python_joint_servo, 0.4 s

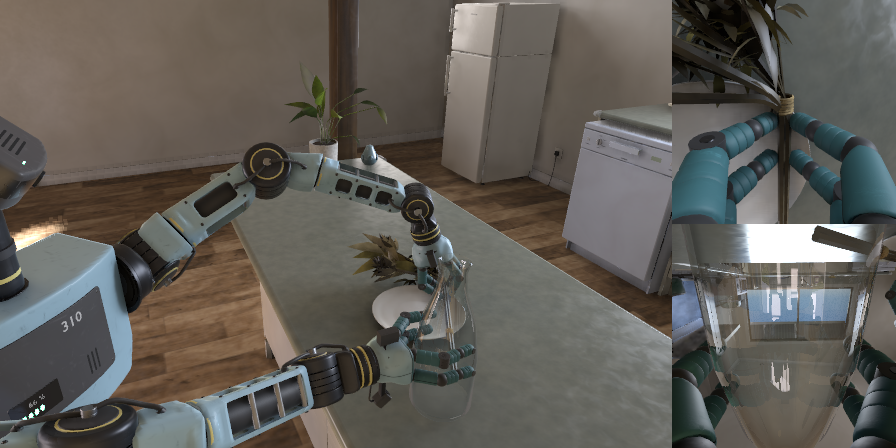R joints 93 -21 -111 51 -16 -28 35, 601 317 1035, 69 72 0, -72 69 0, 97, tips 19 -56 132, 19 57 132, -19 50 131, -19 -49 131. L joints -39 130 3 61 -43 52 -4, 547 607 949, 31 15 -94, 91 24 34, 8, tips 19 12 130, 19 -13 131, -19 -13 130, -19 12 130. Torso joints 622. Camera 690 -335 1542, -35 83 -43, 92 39 0
right.servo_j([1.616, -0.374, -1.944, 0.884, -0.271, -0.483, 0.614])
right.gripper.move(0.097)
right.move_thumb(0.019, -0.056, 0.132)
right.move_index(0.019, 0.057, 0.132)
right.move_middle(-0.019, 0.050, 0.131)
right.move_ring(-0.019, -0.049, 0.131)
left.servo_j([-0.686, 2.264, 0.044, 1.072, -0.753, 0.912, -0.078])
left.gripper.move(0.008)
left.move_thumb(0.019, 0.012, 0.130)
left.move_index(0.019, -0.013, 0.131)
left.move_middle(-0.019, -0.013, 0.130)
left.move_ring(-0.019, 0.012, 0.130)
torso.move(0.622)

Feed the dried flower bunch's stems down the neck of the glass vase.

right.servo_j([1.678, -0.322, -1.881, 0.967, -0.236, -0.507, 0.606])
right.gripper.move(0.082)
right.move_thumb(0.019, -0.033, 0.134)
right.move_index(0.019, 0.020, 0.132)
right.move_middle(-0.019, 0.012, 0.127)
right.move_ring(-0.019, -0.011, 0.127)
left.servo_j([-0.572, 2.259, 0.051, 0.958, -0.762, 1.058, -0.219])
left.gripper.move(0.000)
left.move_thumb(0.019, -0.001, 0.125)
left.move_index(0.019, 0.006, 0.121)
left.move_middle(-0.019, 0.006, 0.121)
left.move_ring(-0.019, -0.006, 0.121)
